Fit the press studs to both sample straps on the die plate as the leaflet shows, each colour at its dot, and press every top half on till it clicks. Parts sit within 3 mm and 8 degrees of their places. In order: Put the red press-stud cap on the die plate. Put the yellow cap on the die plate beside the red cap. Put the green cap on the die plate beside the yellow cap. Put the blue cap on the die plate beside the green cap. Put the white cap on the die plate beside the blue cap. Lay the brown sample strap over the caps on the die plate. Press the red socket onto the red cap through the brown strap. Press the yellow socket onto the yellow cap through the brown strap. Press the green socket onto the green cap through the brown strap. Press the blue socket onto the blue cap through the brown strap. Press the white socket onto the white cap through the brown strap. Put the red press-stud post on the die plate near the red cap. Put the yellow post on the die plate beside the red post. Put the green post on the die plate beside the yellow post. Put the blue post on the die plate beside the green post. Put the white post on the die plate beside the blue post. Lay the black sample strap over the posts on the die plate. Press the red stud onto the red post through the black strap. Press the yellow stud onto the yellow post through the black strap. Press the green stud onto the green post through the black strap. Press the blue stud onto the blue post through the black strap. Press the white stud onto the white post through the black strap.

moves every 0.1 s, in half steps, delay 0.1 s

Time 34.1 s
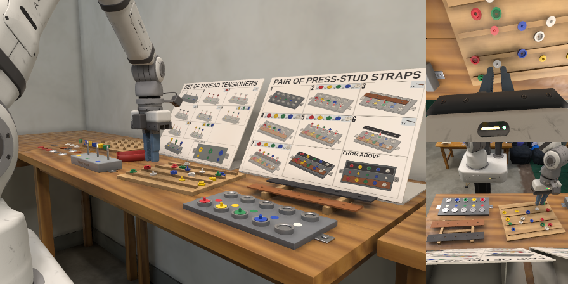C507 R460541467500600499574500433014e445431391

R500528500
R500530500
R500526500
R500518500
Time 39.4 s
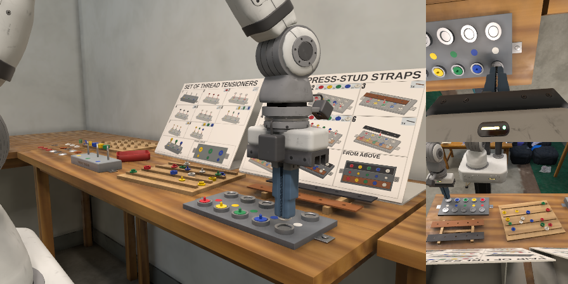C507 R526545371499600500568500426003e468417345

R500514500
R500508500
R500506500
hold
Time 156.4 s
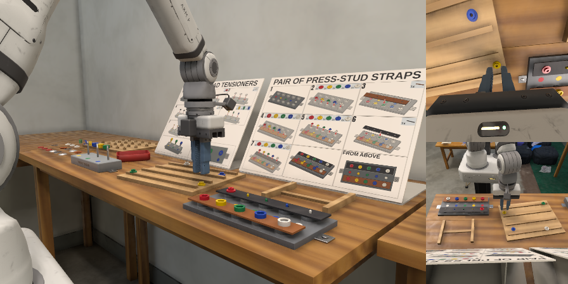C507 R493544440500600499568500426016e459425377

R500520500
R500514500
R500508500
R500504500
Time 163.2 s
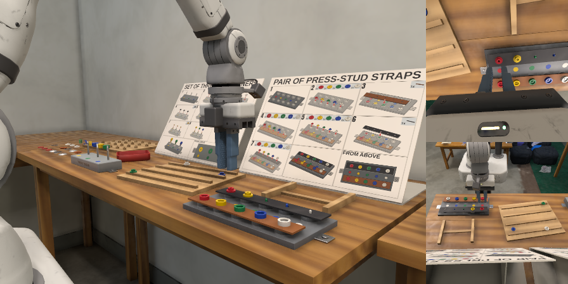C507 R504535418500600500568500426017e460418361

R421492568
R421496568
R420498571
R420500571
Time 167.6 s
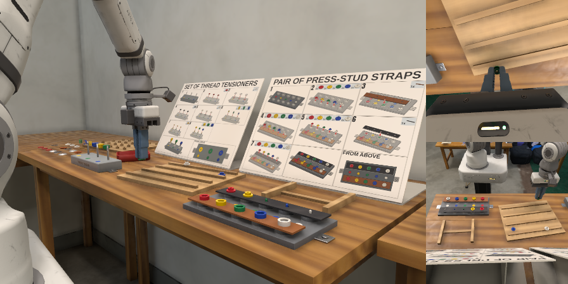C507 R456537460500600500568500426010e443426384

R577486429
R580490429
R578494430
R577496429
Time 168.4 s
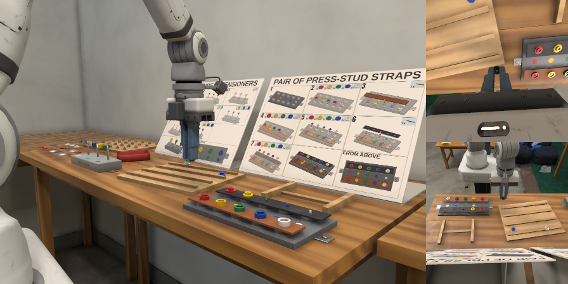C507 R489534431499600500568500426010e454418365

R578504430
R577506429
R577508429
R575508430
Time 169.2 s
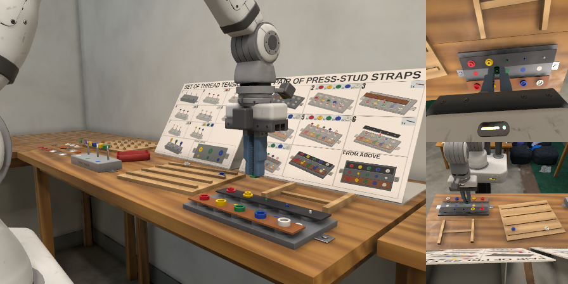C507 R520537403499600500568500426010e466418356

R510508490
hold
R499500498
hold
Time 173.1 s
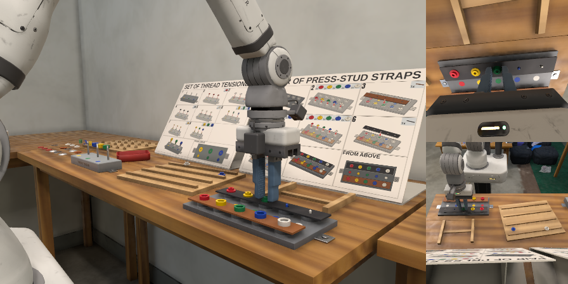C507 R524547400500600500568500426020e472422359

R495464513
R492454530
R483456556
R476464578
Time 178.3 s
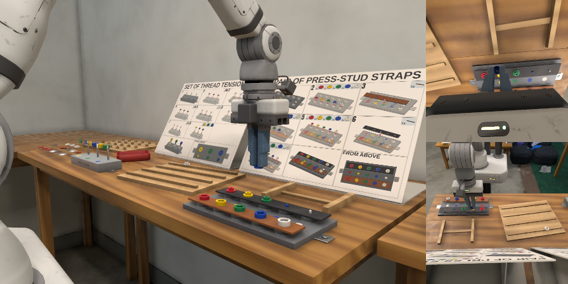C507 R523535413499600500568501426010e468421363

R532510407
R527514423
R518514446
R513514466
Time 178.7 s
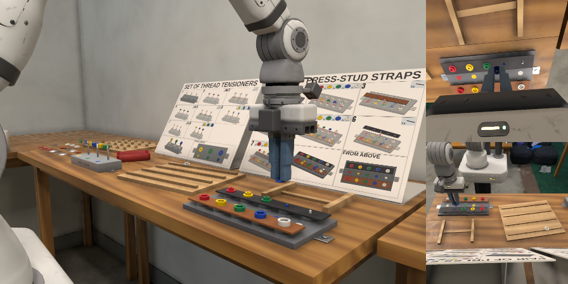C507 R530537395499600500568500426010e470419354

R507510485
hold
hold
hold
R500512500
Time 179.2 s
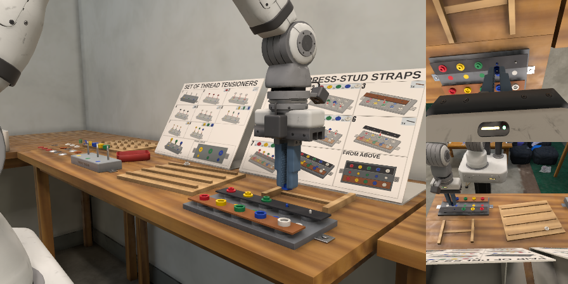C507 R531539392500600500568500426010e471420353

R500524500
R500530500
R500526500
R500522500
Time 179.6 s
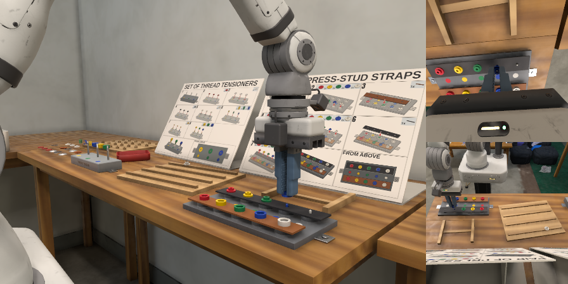C507 R531543392500600500568500426010e473421354

R500516500
R500514500
R500516500
R500522500
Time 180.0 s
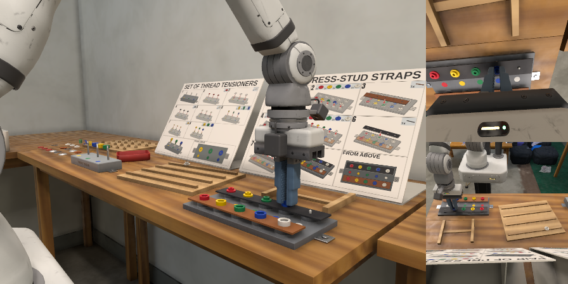C507 R531546392500600500568500426010e475422356

R500528500
R500532500
R500534500
hold
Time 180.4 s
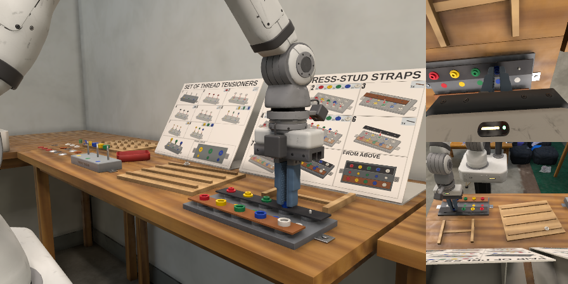C507 R531547392500600500568500426010e476422356

R499530498
R499520498
R499510498
R499502498
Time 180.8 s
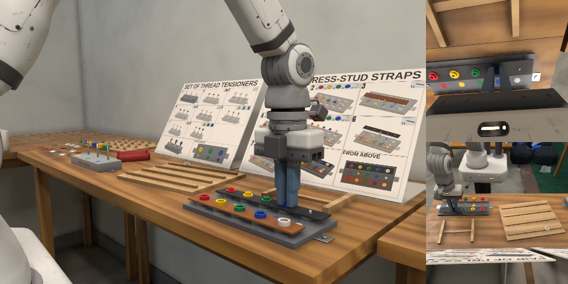C507 R531547392500600500568500426010e476422356

R499496498
R499494498
hold
hold
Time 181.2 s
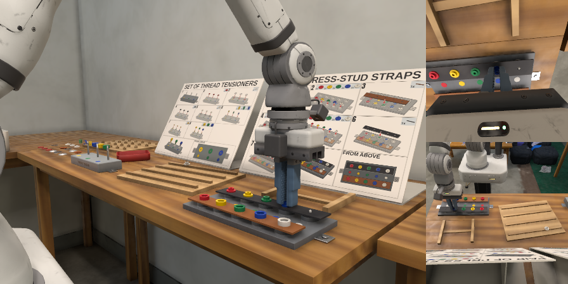C507 R531546392500600500568500426010e475422356

hold
R500502500
R500504500500500500510
R500504500
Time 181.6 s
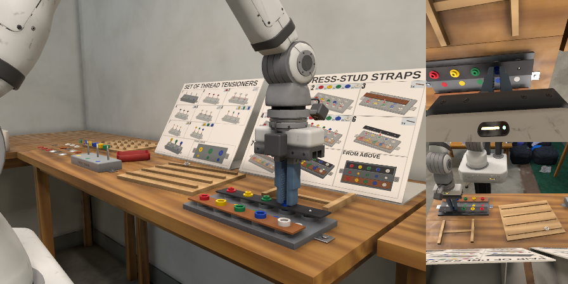C507 R531546392500600500568500426010e475422356

hold
hold
R500498500
R500488500
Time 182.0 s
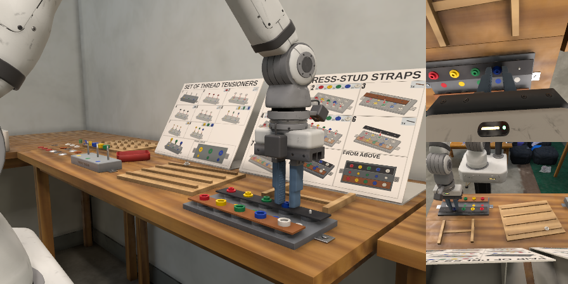C507 R531547392500600500568500426020e476422356

R498476504500500500497
R491464519
R480456538
R465460566
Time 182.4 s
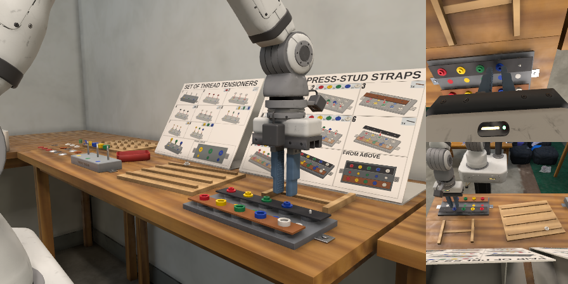C507 R530541394500600500567500426017e473421355

R456468587
R451478598
R450484599
R448490600
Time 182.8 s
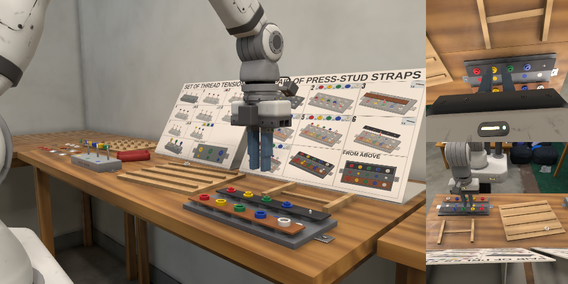C507 R521535412500600499568499426017e467420360

R448494600
R449498602
R449498602
R449500602
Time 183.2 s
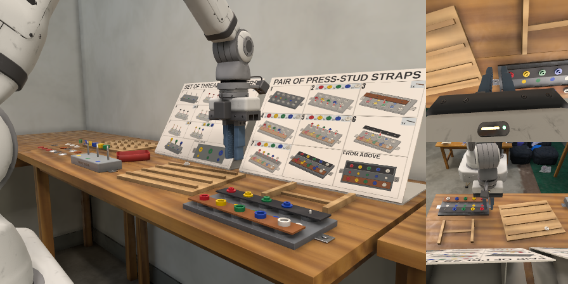C507 R510534434500600499568499426017e464423370

R450502599
R450504599
R448504600
R449506602
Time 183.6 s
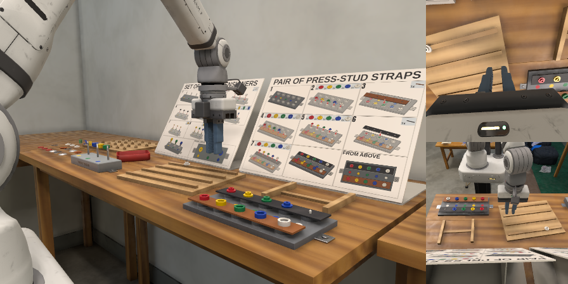C507 R499534455500600499568499426017e462429381

R451508600
R451512600
R451512598
R456514587
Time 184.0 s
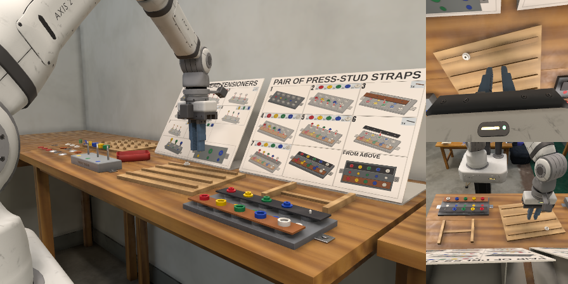C507 R488536476500600499568499426017e459438395

R462514571
R474514550
R485512530
R493508515
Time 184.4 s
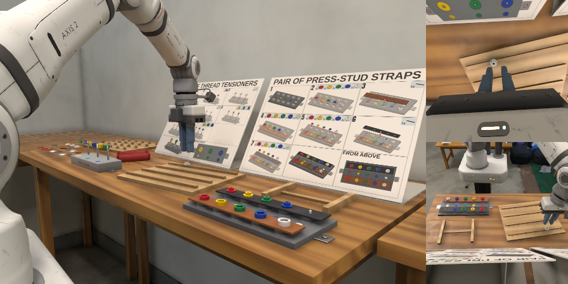C507 R481539490500600499568499426017e457448405

hold
hold
hold
hold
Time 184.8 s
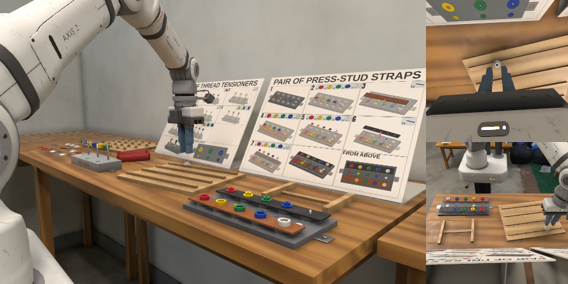C507 R480540491500600499568500426017e456450407

R500512500
R500524500
R500530500
R502528499
R502522499
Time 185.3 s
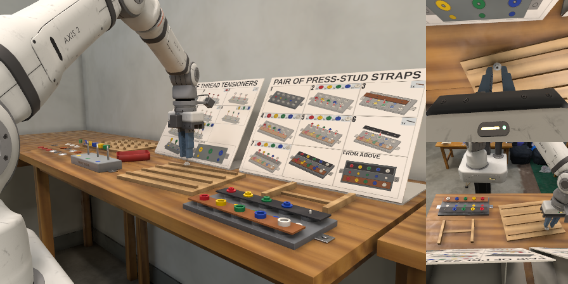C507 R480544491500600499568500426017e457451408

R500516500
R500508500
hold
R500500500
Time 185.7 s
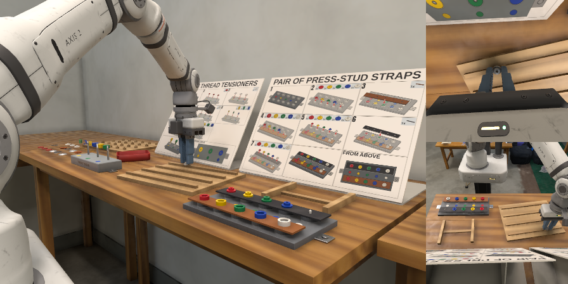C507 R481548491500600499568500426017e457453409

R499500498500500500483
hold
hold
hold
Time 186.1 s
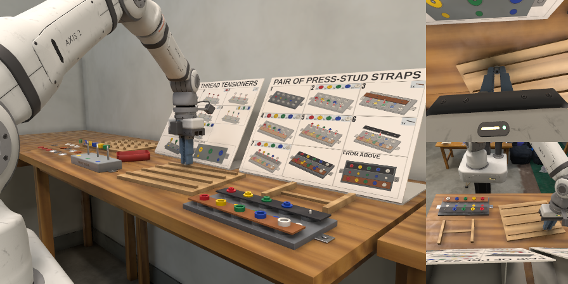C507 R481548491500600499568500426011e457453408

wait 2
R500488500
R500476497
R509462481
R520456462
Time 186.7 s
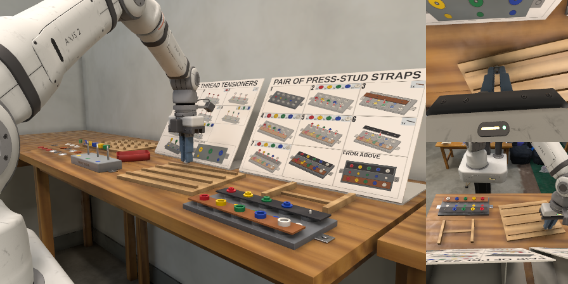C507 R481546491500600499568500426010e457452408

R536458436
R545466415
R550476404
R552482403
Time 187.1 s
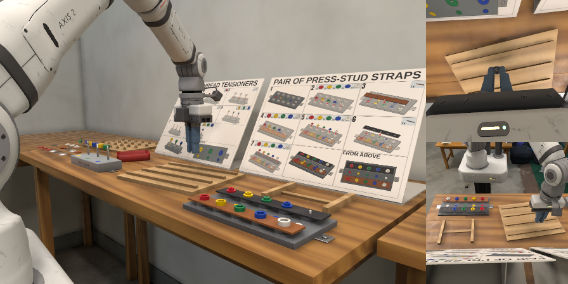C507 R487538478500600500568500426010e459441398

R553488402
R553490402
R552492400
R552494403
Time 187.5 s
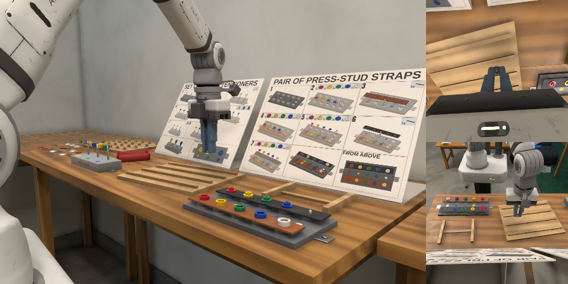C507 R499535458499600500568500426010e462431385

R553496402
R552498400
R552500400
R553500402
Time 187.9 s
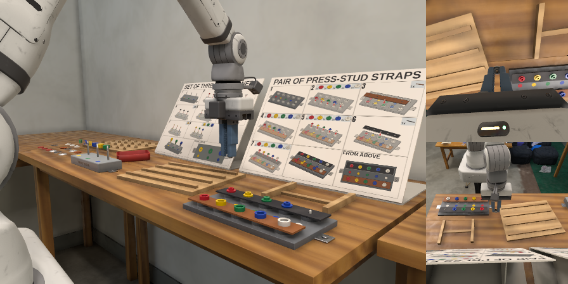C507 R510534437499600500568500426010e465425373

R553502402
R552502403
R552504403
R553506402
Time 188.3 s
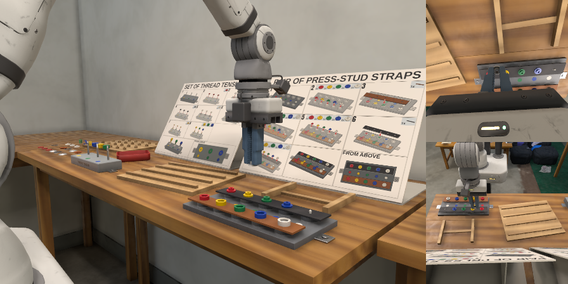C507 R521534416499600500568500426010e467421362

R552508400
R550510404
R546510416
R538512429
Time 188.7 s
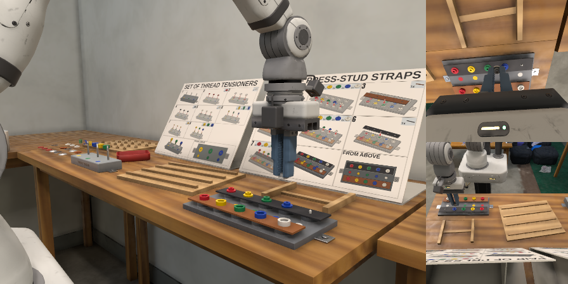C507 R532536395499600500568501426010e471420354

R526512450
R515512470
R508508487
R504502495
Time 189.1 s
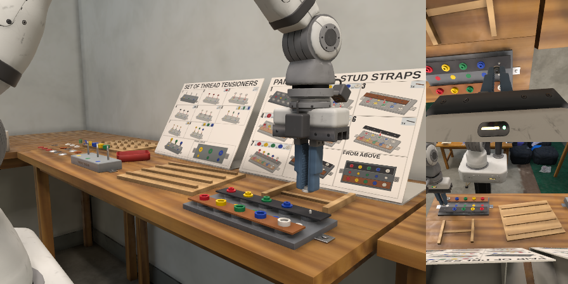C507 R538538384499600500568500426010e475420350

hold
hold
R500512500
R500526500
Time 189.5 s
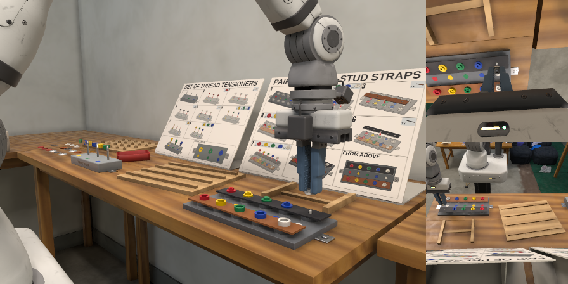C507 R539539383499600500568500426010e475420350

R500530500
R500526500
R500520500
R500516500
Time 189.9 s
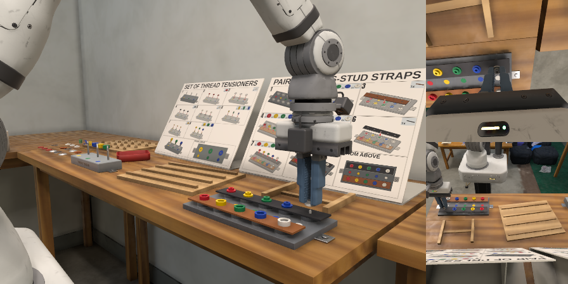C507 R539544383499600499568500426010e478422352

R500514500
R500516500
R500520500
R500528500
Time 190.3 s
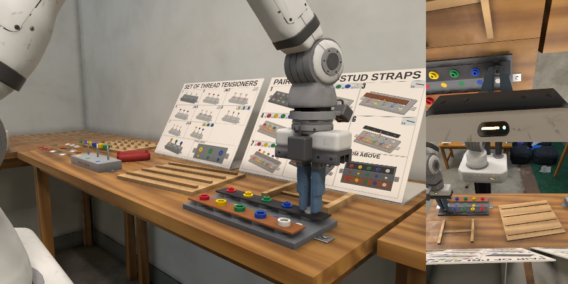C507 R539547383500600500568500426010e479423353

R500530500
R500532500
hold
hold
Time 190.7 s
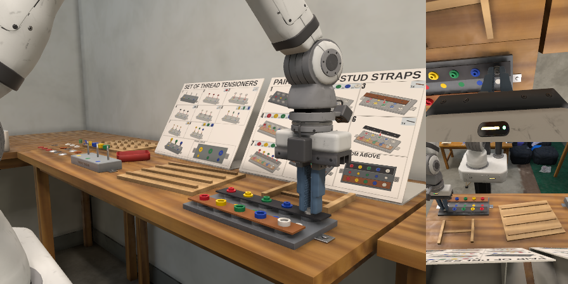C507 R539547383500600500568500426010e480423353

R499520498
R499508498
R499502498
R499496498
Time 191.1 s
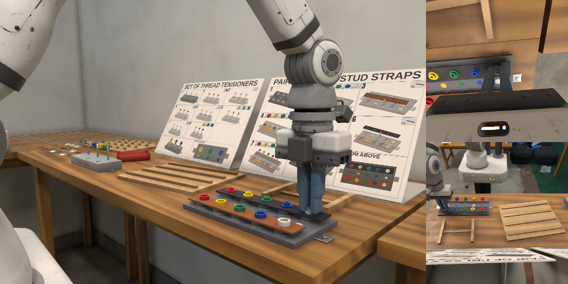C507 R539547383500600500568500426010e479423353

R500494500
R500494500
hold
hold
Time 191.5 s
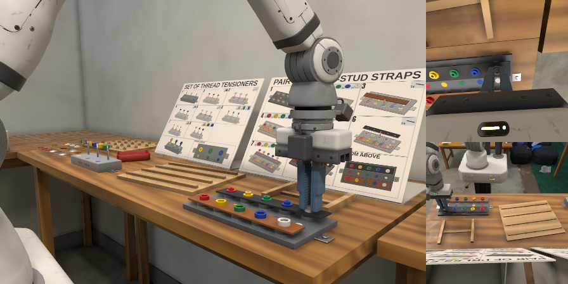C507 R539546383499600500568500426010e479423352

R500502500
R500504500500500500510
R500504500
hold
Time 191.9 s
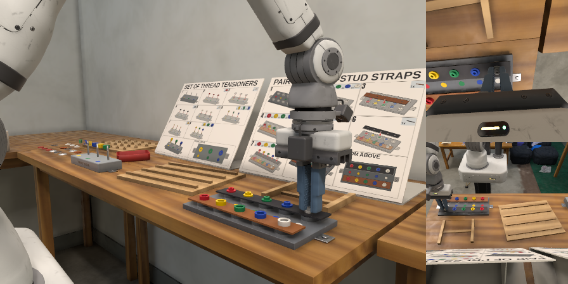C507 R539547383499600499568500426014e479423352

hold
R500498500
R500490500
R498476501500500500515
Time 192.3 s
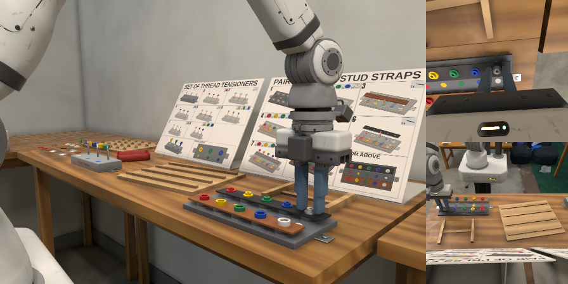C507 R539546383499600499568500426020e479423352

R492456503
R483438507500500500521
R470420513
R458412520
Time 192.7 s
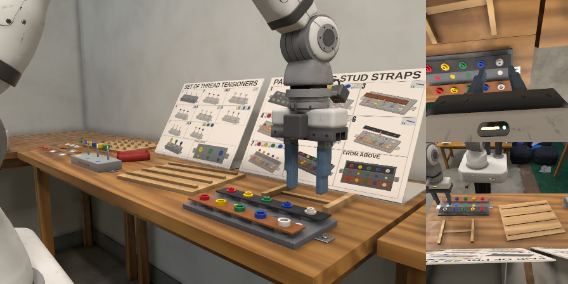C507 R536536384499600499567500426049e474420350

R456418521
R461434520
R470458516
R476478512
